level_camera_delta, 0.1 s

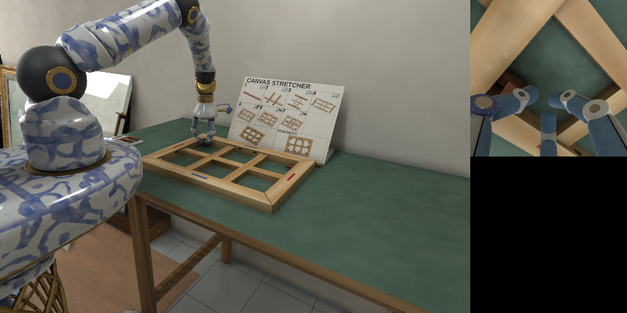R -100 356 1033, 1 100 -1, -32 -1 -95, 16, tips 0 -21 147, 7 4 146, -17 10 147. Base. Camera 404, 1 38 92, 100 -3 0

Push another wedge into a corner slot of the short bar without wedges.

R494495500500501500501t500500500i500500501m500500500 B500500500
